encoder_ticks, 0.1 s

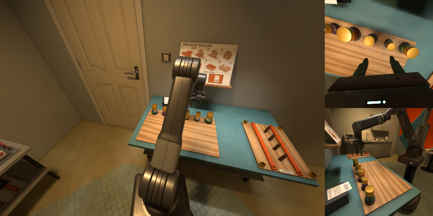R joints 21 56 55 0 69 -25, 641 -293 953, 0 0 -100, 7 -100 0, 63. Torso joints 489. Base. Camera -83 -5 1540, 76 -3 -65, -4 -100 0
2288,2681,2677,2051,2832,1759,63,489,0,0,2048

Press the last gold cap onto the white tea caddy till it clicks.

done
